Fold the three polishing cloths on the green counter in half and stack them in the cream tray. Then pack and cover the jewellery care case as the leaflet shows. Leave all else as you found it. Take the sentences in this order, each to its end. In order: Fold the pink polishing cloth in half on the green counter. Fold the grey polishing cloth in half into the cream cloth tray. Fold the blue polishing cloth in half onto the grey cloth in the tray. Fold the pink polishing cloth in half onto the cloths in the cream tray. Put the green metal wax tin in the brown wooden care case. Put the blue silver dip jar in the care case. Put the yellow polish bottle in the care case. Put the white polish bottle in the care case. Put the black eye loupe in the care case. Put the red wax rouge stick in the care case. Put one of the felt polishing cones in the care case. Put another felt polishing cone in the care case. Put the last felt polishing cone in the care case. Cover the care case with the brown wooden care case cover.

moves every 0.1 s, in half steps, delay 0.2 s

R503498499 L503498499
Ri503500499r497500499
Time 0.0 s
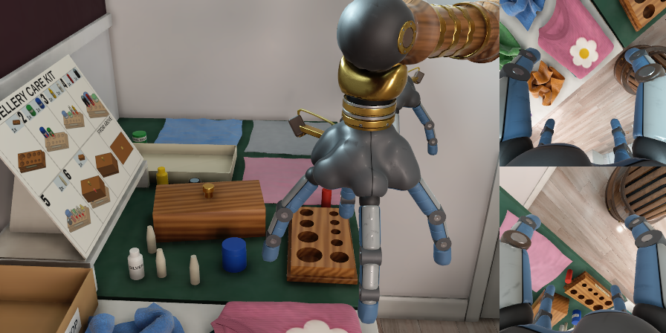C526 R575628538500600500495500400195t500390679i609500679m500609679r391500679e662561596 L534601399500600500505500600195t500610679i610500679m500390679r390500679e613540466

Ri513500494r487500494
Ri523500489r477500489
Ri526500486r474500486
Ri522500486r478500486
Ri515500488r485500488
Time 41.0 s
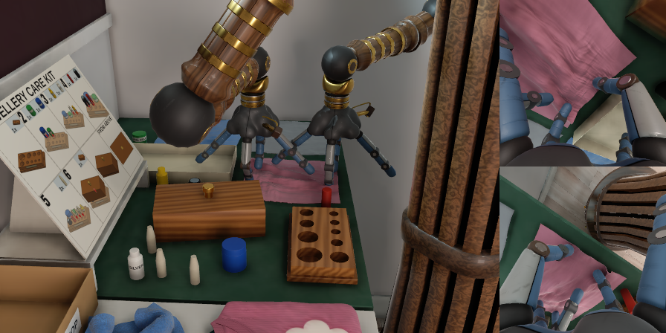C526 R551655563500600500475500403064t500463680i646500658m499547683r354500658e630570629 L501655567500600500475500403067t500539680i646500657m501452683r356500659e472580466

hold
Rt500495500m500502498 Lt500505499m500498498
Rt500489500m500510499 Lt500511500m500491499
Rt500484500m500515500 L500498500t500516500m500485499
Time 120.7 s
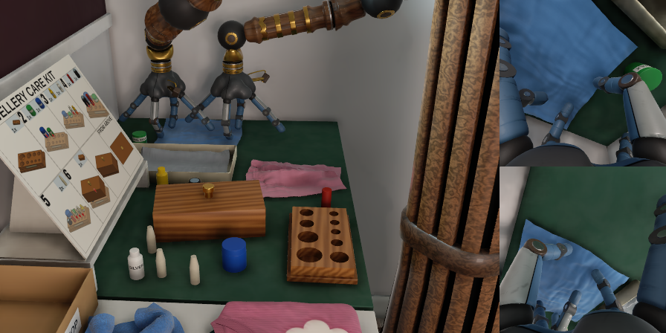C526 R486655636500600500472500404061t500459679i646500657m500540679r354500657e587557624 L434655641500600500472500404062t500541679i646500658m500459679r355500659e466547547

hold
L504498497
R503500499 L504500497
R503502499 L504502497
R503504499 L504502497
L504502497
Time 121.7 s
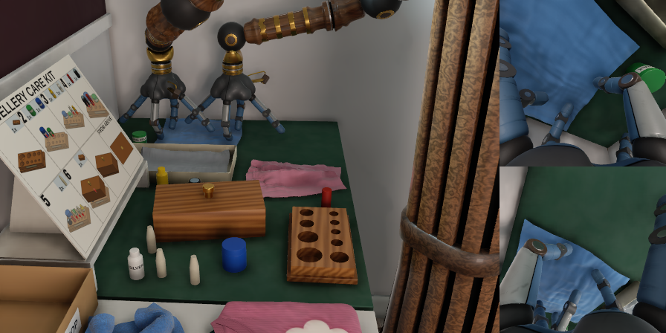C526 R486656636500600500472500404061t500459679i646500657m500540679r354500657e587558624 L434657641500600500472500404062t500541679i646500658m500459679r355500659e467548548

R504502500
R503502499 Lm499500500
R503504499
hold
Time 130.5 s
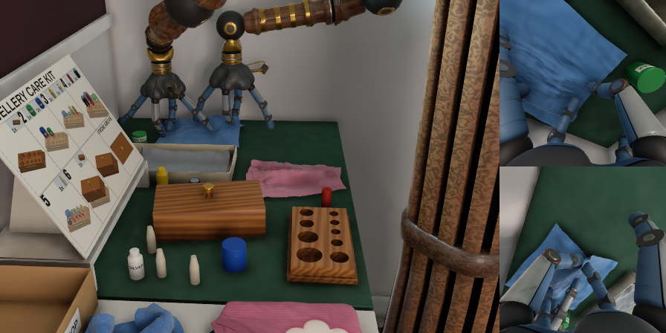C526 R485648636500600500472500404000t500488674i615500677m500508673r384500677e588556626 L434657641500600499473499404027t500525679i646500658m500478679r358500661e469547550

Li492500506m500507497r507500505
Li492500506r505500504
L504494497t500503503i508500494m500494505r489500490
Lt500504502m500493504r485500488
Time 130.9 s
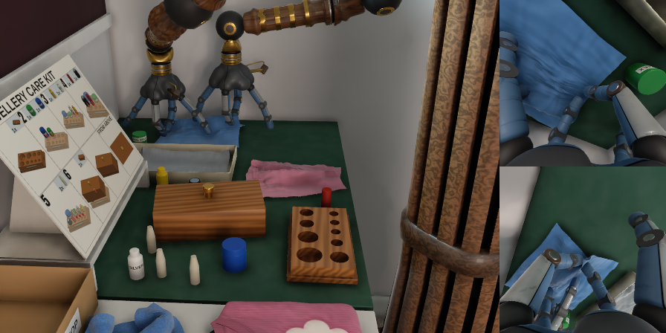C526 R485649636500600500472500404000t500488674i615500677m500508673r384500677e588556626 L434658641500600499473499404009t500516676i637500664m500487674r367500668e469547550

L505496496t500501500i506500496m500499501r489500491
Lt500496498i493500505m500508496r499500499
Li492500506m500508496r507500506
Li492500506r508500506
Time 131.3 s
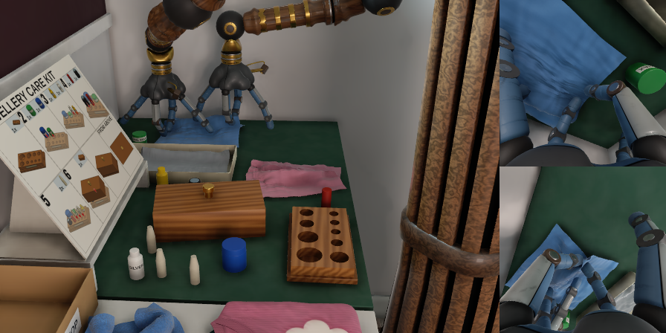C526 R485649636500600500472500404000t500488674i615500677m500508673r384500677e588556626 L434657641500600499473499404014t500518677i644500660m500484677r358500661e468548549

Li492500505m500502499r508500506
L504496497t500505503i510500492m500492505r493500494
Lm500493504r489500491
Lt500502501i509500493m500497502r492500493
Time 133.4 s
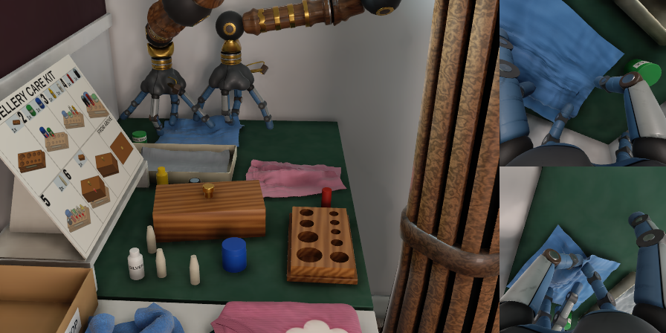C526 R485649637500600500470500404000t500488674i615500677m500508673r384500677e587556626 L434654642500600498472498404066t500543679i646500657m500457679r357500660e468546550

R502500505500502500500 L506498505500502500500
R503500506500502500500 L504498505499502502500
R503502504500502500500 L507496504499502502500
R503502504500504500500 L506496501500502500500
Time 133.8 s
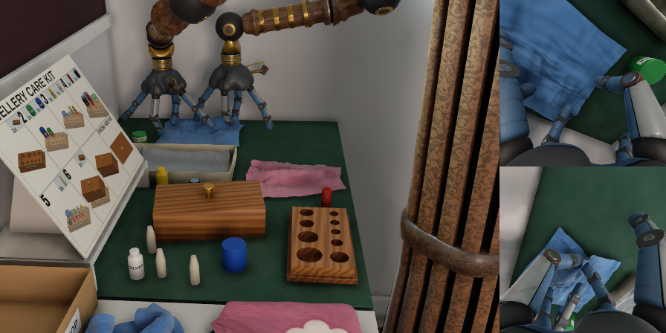C526 R485650638500600500469500405000t500488674i615500677m500508673r384500677e587555625 L435655643500600498470498405068t500544679i646500657m500456679r357500660e470545553

R503500504 L504496500500502500500
L505496498
hold
L505496496
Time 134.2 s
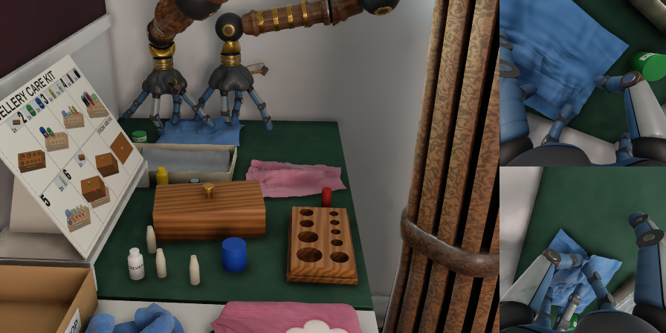C526 R485650639500600500467500406000t500488674i615500677m500508673r384500677e586555625 L435655645500600498469498405068t500544679i646500657m500456679r357500660e473544556

hold
hold
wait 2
L505494494
L506494492
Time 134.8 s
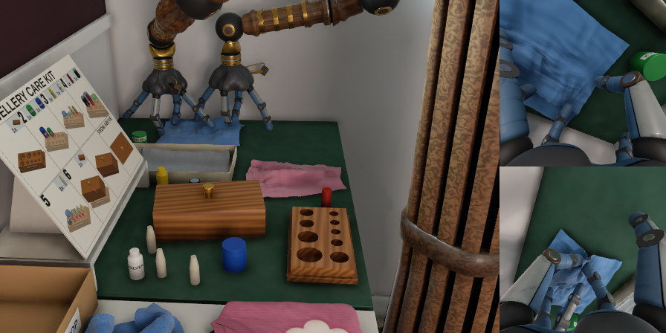C526 R485650639500600500467500406000t500488674i615500677m500508673r384500677e586555625 L435655645500600498469498405068t500544679i646500657m500456679r357500660e473544557

L505494491
hold
hold
hold
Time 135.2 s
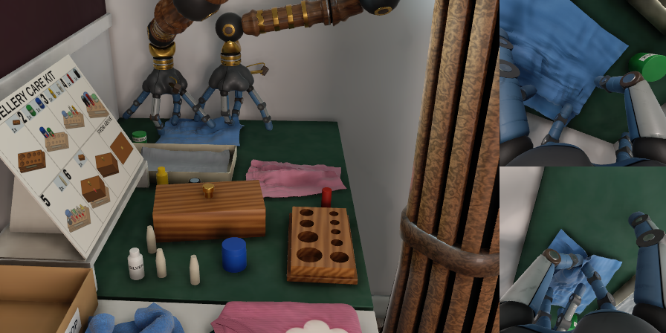C526 R485650639500600500467500406000t500488674i615500677m500508673r384500677e586555625 L435655644500600498469498405068t500544679i646500657m500456679r357500660e472545556

hold
L505498496
L505500496
L505500494
L505500494
L505502494
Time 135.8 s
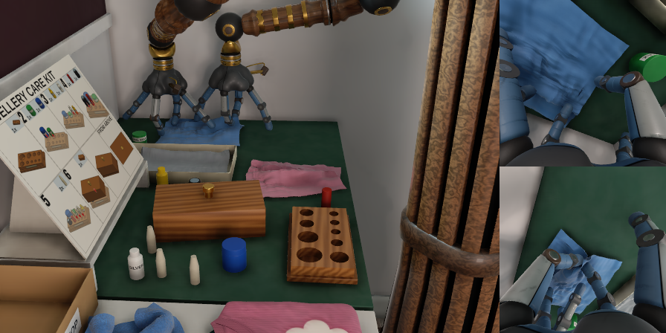C526 R485651639500600500467500406000t500488674i615500677m500508673r384500677e586555625 L435655644500600498469498405068t500544679i646500657m500456679r357500660e473544556

L505500496
L505500496
L505500496
L505502494
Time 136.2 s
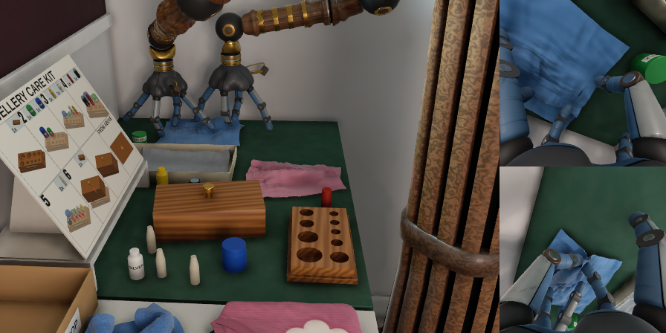C526 R485650639500600500467500406000t500488674i615500677m500508673r384500677e586555625 L435657644500600498469498405068t500544679i646500657m500456679r357500660e474545557

hold
hold
Lm499498502
hold
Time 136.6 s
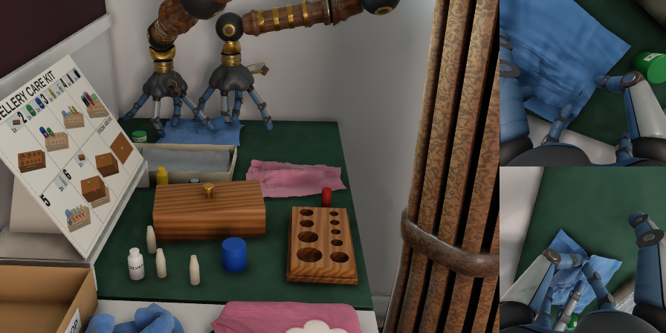C526 R485650639500600500467500406000t500488674i615500677m500508673r384500677e586555625 L435657645500600498469498405066t500544679i646500657m500458678r357500660e475544558

L505498491
Lm499497502
hold
Lm499496502
hold
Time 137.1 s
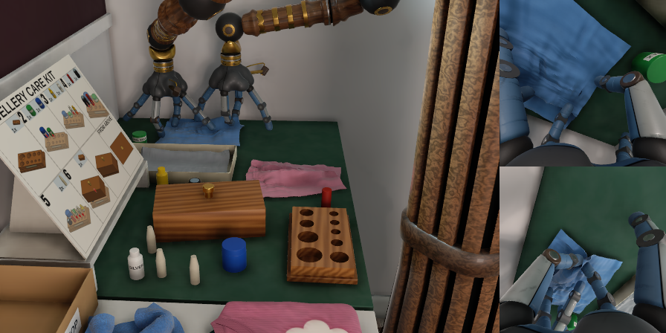C526 R485651639500600500467500406000t500488674i615500677m500508673r384500677e586555625 L435657645500600498468498405066t500544679i646500657m500458678r357500660e475544558

hold
Lm499496502
Lm499495502
hold
Lm498495502
hold
Lm498494502
hold
Lt500496500m499502501
Lt500490500m499509501
Lt500488500m499512500
L506500489497500501500t500487500m500505500
Lt500498499m500505498r498500498
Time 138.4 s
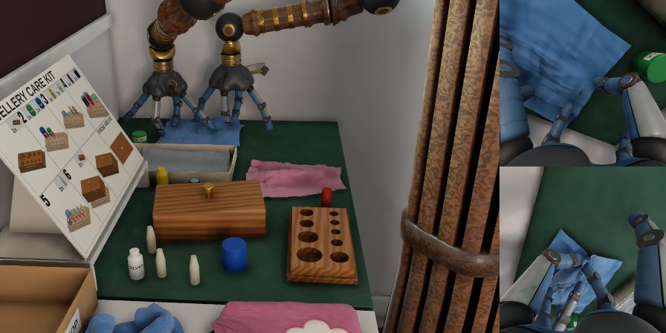C526 R485650639500600500467500406000t500488674i615500677m500508673r384500677e586555625 L435657645500600499468499405058t500537679i646500657m500460680r356500660e475544558

Lt500496498i498500502m500511496r499500499
Lt500496500i499500500m500503499r498500498
L504498488t500498500m500503499
Lt500496498i498500502m500505498r499500499
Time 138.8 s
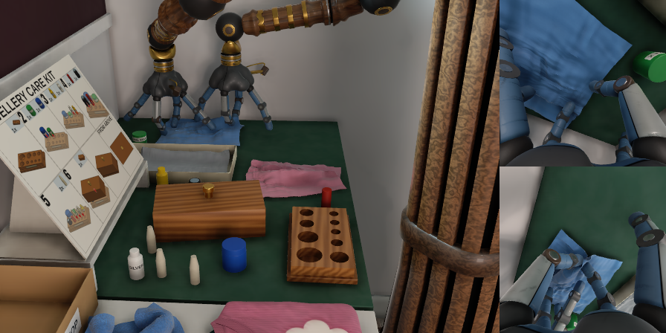C526 R485651640500600500467500406000t500488674i615500677m500508673r384500677e586555625 L435657645500600498468498405043t500530678i646500658m500466678r357500661e475544558

Lt500494497i496500503m500510496r504500503
L504498493i494500505r507500506
L505498494i492500506m500506498r508500506
L507498495i492500506r506500504
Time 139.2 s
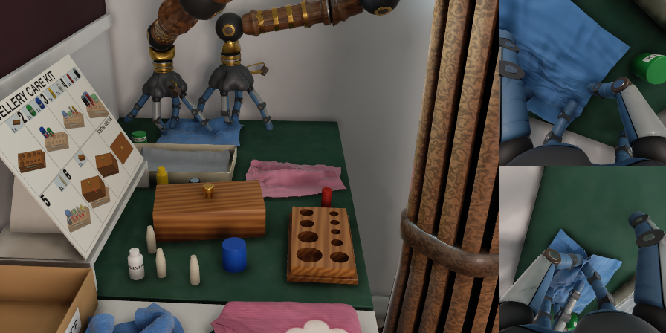C526 R485651639500600500467500406000t500488674i615500677m500508673r384500677e586555625 L435657644500600497468498405031t500523676i640500663m500472676r362500664e475544558

Li493500505
L507498495t500499500i494500504r505500503
L506500492t500498500m500501500r506500504
Li497500502r507500504
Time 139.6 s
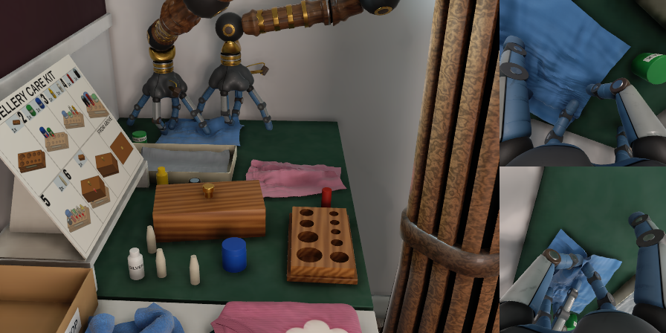C526 R485650639500600500467500406000t500488674i615500677m500508673r384500677e586555625 L435658644500600497468497405026t500522676i631500670m500476674r369500670e477544560

Li497500502
L507498495m500501500
Lt500498500i499500500r503500501
Lm500501500r503500501
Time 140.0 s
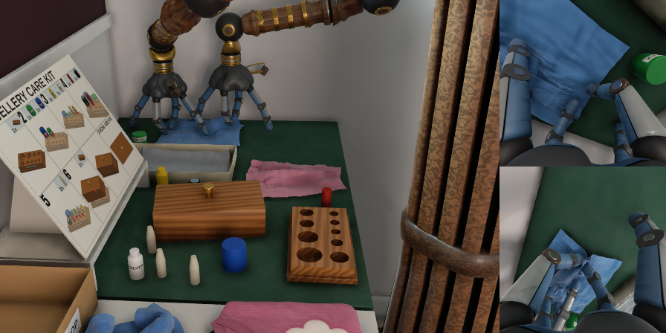C526 R485650639500600500467500406000t500488674i615500677m500508673r384500677e586555625 L435658644500600497468497405024t500521676i627500672m500477674r377500674e477544560

Li499500500m500501500r504500502
Li496500502m500501500r504500502
Lt500497499i495500503m500501500r504500502
Li495500503m500501500
hold
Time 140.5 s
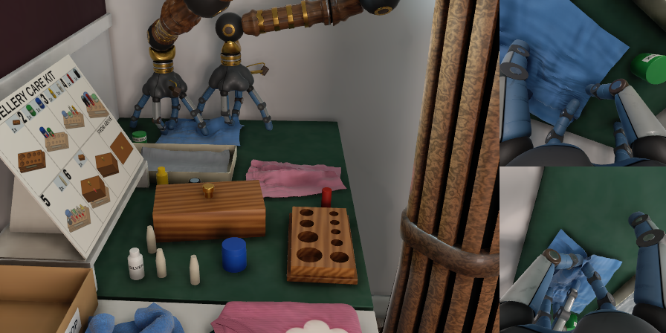C526 R485650639500600500467500406000t500488674i615500677m500508673r384500677e586555625 L435658644500600497468497405023t500521676i625500673m500478674r381500676e477544560

Lm500501500r501500500
L505494494500500500500i501500499
L507490495t500501501i509500494m500498502r490500495
L507484495503500499500t500508502i515500491m500494503r477500486
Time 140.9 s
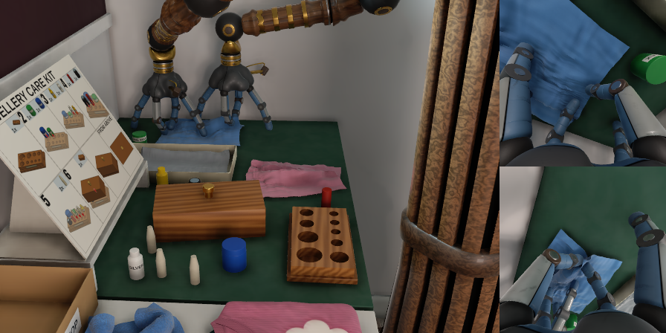C526 R485650639500600500467500406000t500488674i615500677m500508673r384500677e586555625 L435658644500600497468497405022t500520676i620500676m500479674r384500677e477544560

L506480492t500511503i523500484m500492504r477500486
L505480491i516500489r481500487
Li511500491r488500491
Li505500495
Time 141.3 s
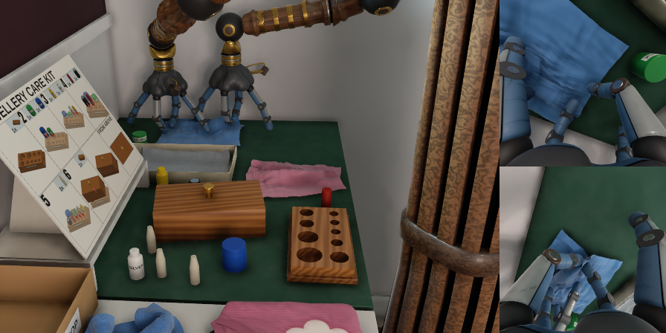C526 R485651640500600500467500406000t500488674i615500677m500508673r384500677e586555625 L435656645500600497468497405028t500524677i631500669m500476677r370500669e473545556

Li503500497
hold
hold
Lt500501500m500498500
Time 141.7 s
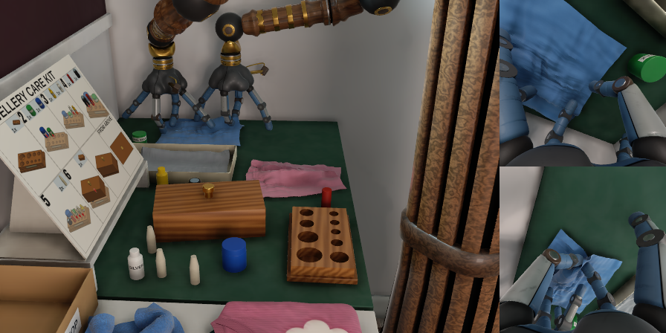C526 R485651639500600500467500406000t500488674i615500677m500508673r384500677e586555625 L435655644500600497468498405039t500530679i645500658m500471679r355500658e472545555

R503498499499502502500 L503494495502498501500t500507500m500493500
R503496499499504502500 L502496496502496501500t500512500m500488500
R503496499502504501500 L502496496500494500500t500516500m500483500
R503496499502506501500 L505496496500492500500t500517500m500482500
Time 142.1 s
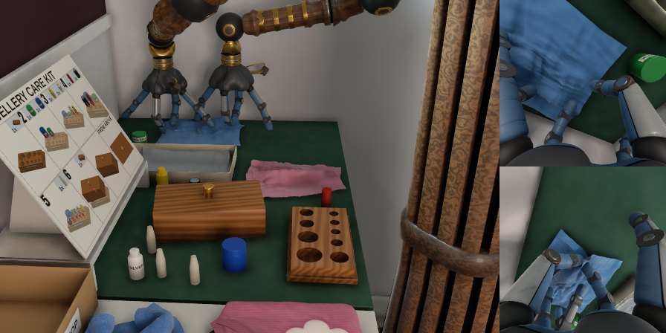C526 R485650639500600500466500406000t500488674i615500677m500508673r384500677e586555625 L435654644500600498469498405043t500532679i646500657m500469679r355500658e471545554

R504496500500506500500 L505496496502492501500
R503496499500506500500 L503496495501492503500t500506500
R503496499500506500500 L503496495500492500500
R503496499500506500500 L505496496500494500500
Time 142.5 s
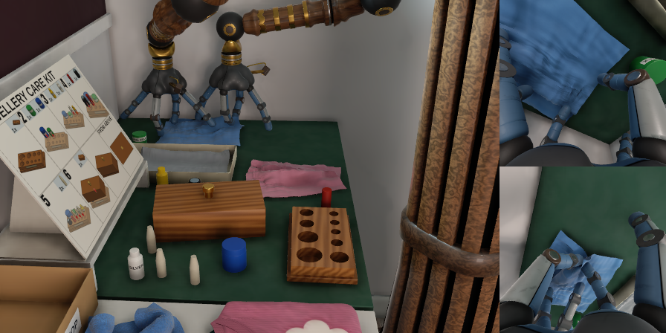C526 R485650640500600500462500408000t500488674i615500677m500508673r384500677e587556625 L435655644500600499475499403083t500552679i646500657m500449679r355500658e471545554

R504494500500506500500 L504496497502494501500
R503496499500506500500 L504496497502492501500
R503496499 L503496495500492500500
R503496499499502502500 L503496495500496500500
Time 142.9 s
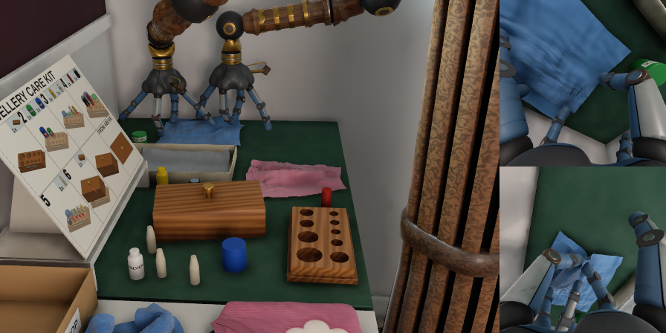C526 R485649640500600500458500409000t500488674i615500677m500508673r384500677e587556625 L435655645500600499479499402085t500553679i646500657m500448679r355500658e471545554

R504496500499502502500
R503498499500502500500
hold
hold
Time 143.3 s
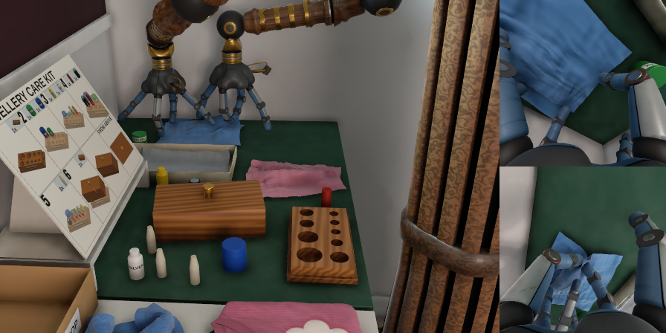C526 R485649640499600500456499410000t500488674i615500677m500508673r384500677e587556625 L434655644500600499483499401085t500553679i646500657m500447679r355500658e471545554

hold
hold
L505498496
L505502496
L505502496
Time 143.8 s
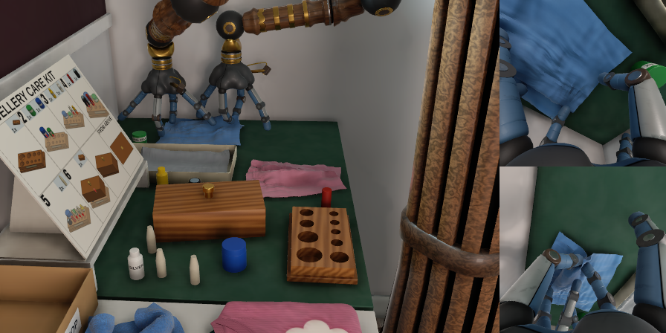C526 R485649640500600500455500411000t500488674i615500677m500508673r384500677e587556625 L434655644500600499483499401085t500553679i646500657m500447679r355500658e471545554

L506502497
L505502496
L505500494
L504498493
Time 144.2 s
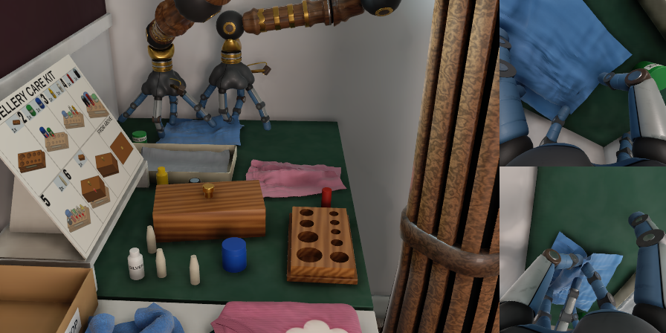C526 R485649640500600500455500411000t500488674i615500677m500508673r384500677e587556625 L434656645500600499483499402085t500553679i646500657m500447679r355500658e473545556

R504498497 L504500493
hold
L505500494499498502500m499500501
hold
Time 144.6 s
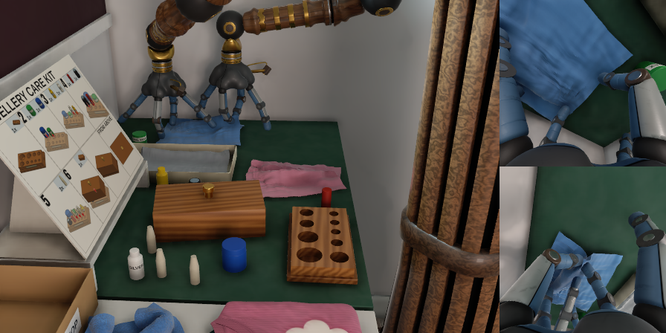C526 R485649640500600500455500411000t500488674i615500677m500508673r384500677e587556625 L434657645500600499483499401085t500553679i646500657m501448678r355500658e474545556

Lm499499501
hold
Lm498498501
hold
L505502491m498498502
Lm498497502
L505500491
hold
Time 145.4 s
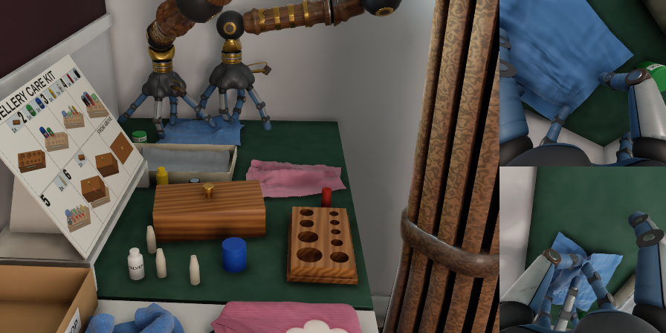C526 R485649640500600500455500411000t500488674i615500677m500508673r384500677e587556625 L434657645499600500483500401084t500553679i646500657m501448678r355500658e473546556

hold
Lm497496501
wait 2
Lt500496500m498502501
Lt500491500m499509501
Lt500488500m499511500
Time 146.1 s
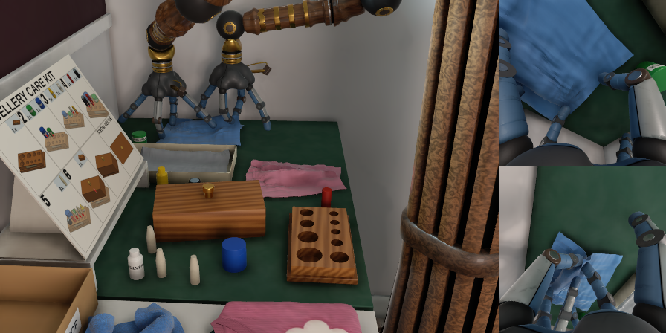C526 R485649640500600500455500411000t500488674i615500677m500508673r384500677e587556625 L434657645499600500483500401085t500553679i646500657m501448679r355500658e473546555

L505500491t500488500m499504500
Lt500488500m499499499
Lt500498499i499500501m499507498
Lt500497498i494500505m499513498r503500502
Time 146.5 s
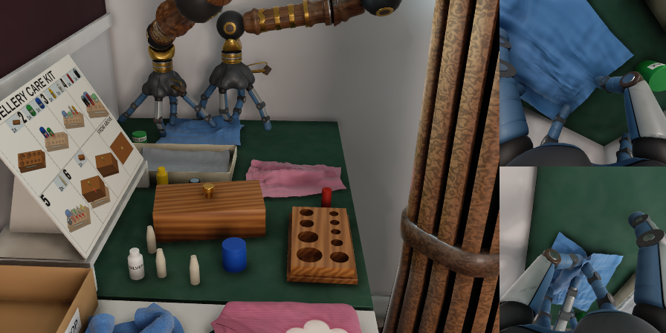C526 R485649640500600500455500411000t500488674i615500677m500508673r384500677e587556625 L434657645499600500483500401068t500541679i646500657m501453679r355500658e473546556

R503498499 L505500491t500497497i492500506m499516497r508500506
Li492500506r510500508
L505500491t500497499i492500506m500509498r507500505
Lt500498500i492500506m500505499r504500502
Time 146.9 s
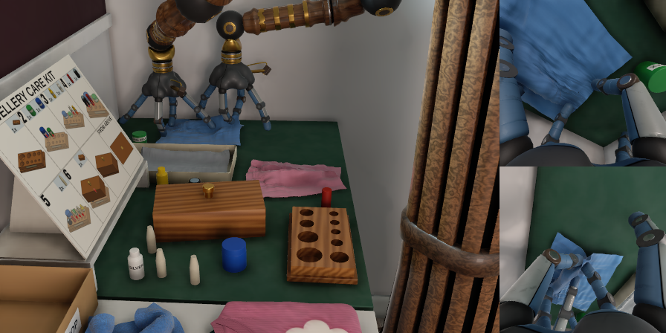C526 R485649640500600500455500411000t500488674i615500677m500508673r384500677e587556625 L434657645499600500483500401055t500535677i641500661m500460678r361500663e474546556

L505498494t500498500i492500505r501500501
L505500494t500497500i492500505m500504499r499500499
Li492500505
Li492500505
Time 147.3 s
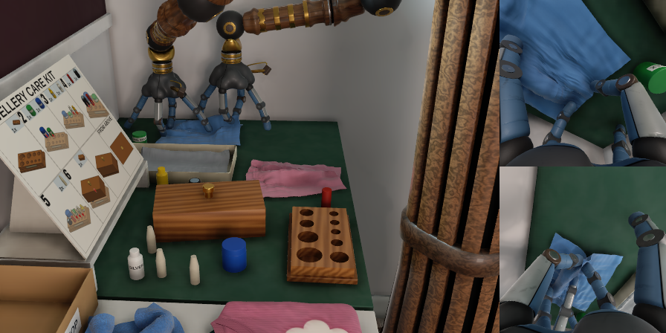C526 R485649640500600500455500411000t500488674i615500677m500508673r384500677e587556625 L434658645499600499484499401045t500532676i632500668m500467676r374500673e475545557

Lt500497499i492500504m500503499
L507502495i491500504m500503500
Li493500503
hold
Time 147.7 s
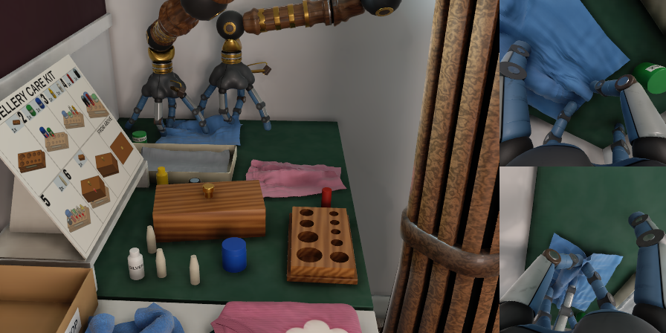C526 R485649640500600500455500411000t500488674i615500677m500508673r384500677e587556625 L434658644499600498484498401041t500531677i624500673m500470675r376500674e476545558

L505500494t500497500
L505500494m500502500
Lt500497500
Lm500503499
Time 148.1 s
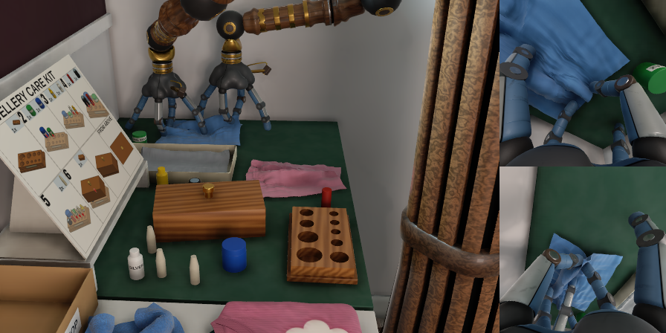C526 R485649640500600500455500411000t500488674i615500677m500508673r384500677e587556625 L434658645499600499484498401039t500530676i617500676m500471676r376500674e476545558

Lt500496499
Lm500503499
hold
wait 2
Lm500501500
